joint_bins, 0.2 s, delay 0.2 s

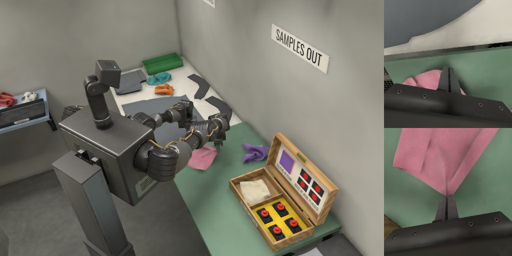R joints 65 -12 -23 5 -41 -64 -72, 659 -67 59, 0 1 -100, 76 65 1, 2. L joints 52 -11 -4 32 25 -84 27, 679 158 59, 0 -1 -100, 65 -76 0, 2. Torso joints 885. Base. Camera -523 -954 1376, 59 53 -61, 61 -79 -9

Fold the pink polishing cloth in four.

125 128 131 130 136 126 120 2 129 128 130 122 123 133 132 0 141 128 128 128
